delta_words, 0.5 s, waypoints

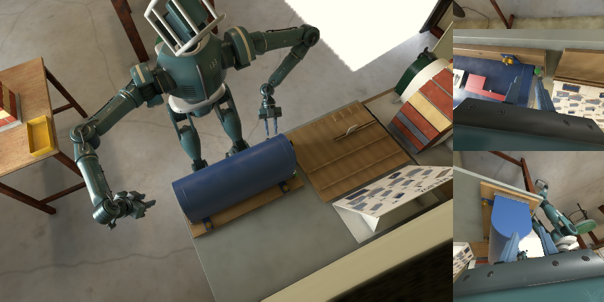R -387 988 345, 26 85 46, -86 -1 50, 40. L 119 1189 743, 7 53 -85, 100 0 8, 30. Base. Camera 2023, -8 87 48, 100 9 0

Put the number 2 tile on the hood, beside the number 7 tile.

done
